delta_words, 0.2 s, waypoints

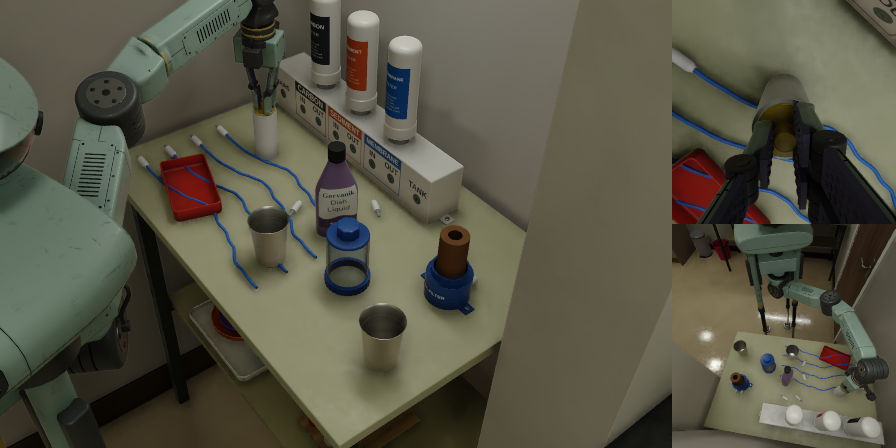R -140 834 1287, 0 100 1, 96 0 -28, 13. Base. Camera 963, 0 67 74, 100 0 0

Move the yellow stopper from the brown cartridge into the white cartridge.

R down 12 away 1 tipnear 1 close 13 B500500500
